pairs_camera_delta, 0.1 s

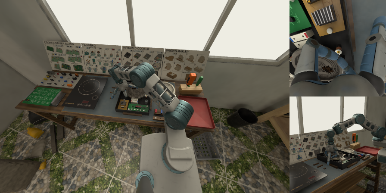R -177 -31 883, 11 53 84, -39 -76 52, 4, tips 0 -11 128, 120 0 142, 0 11 128, -120 0 142. Base. Head 3 55. Camera 761, 0 -57 -82

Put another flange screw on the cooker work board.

position x=+1 y=-12 z=-21 grip=-2 thumb thumb_x=+0 thumb_y=+2 thumb_z=-1 index index_x=+0 index_y=+0 index_z=+0 middle middle_x=+0 middle_y=-2 middle_z=-1 ring ring_x=-1 ring_y=+0 ring_z=+0 | base forward=+0 left=+0 turn_left=+0.0 | head pan=-0.1 tilt=-0.1
